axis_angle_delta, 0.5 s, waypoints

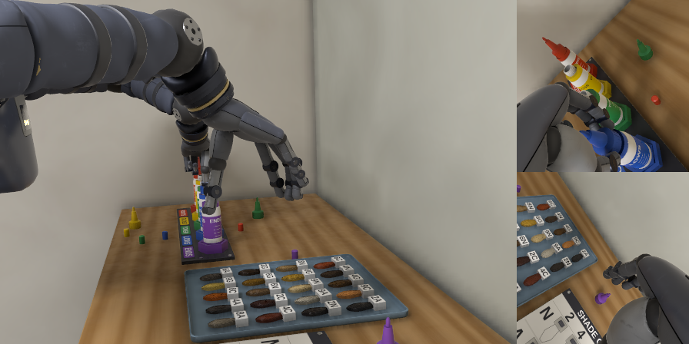R 406 -315 238, 0 0 -100, 96 30 0, 96, tips 15 -12 123, 21 106 124, 4 106 125, -13 107 122, -28 104 102. L 486 266 135, 0 0 -100, -32 -95 0, 25, tips 15 -26 124, 24 -65 126, 6 -66 125, -10 -40 65, -21 -39 59. Base. Camera 202 -969 395, 31 93 -18, 94 -32 -5

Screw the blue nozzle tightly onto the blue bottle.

right position: 0.0 0.0 0.0
left position: -0.1 0.0 -0.1; rotation: 0.00 0.00 -1.00 41.9; gripper: 0.8; thumb: 0.2 -2.0 -0.6; index: -0.2 1.0 -0.3; middle: 0.0 0.9 -0.4; ring: 0.0 0.0 -0.6; little: 0.0 0.0 -0.5
base: 0.0 0.0 0.0
